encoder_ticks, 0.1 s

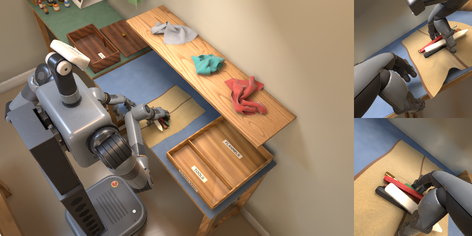R joints 11 14 -61 100 -17 -76 69, 449 43 857, 0 5 -100, 100 -1 0, 88, tips 17 -4 123, 29 100 124, 6 99 124, -17 98 121. L joints -45 26 -27 136 -12 -44 34, 327 185 886, 9 -15 -98, -100 -1 -9, 50, tips 17 -14 123, 27 -80 125, 6 -80 125, -16 -80 121. Torso joints 762. Base. Camera -111 -728 2259, 39 42 -82, 78 -62 5
2174,2203,1358,3189,1852,1184,2838,88,17,-4,123,29,100,124,6,99,124,-17,98,121,1539,2339,1737,3601,1908,1545,2438,50,17,-14,123,27,-80,125,6,-80,125,-16,-80,121,762,0,0,2048

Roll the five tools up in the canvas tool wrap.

2167,2203,1353,3194,1846,1181,2841,86,17,-4,123,29,98,125,6,98,125,-17,98,121,1538,2339,1737,3601,1908,1546,2438,49,17,-13,124,26,-80,125,6,-79,125,-15,-80,121,762,0,0,2048
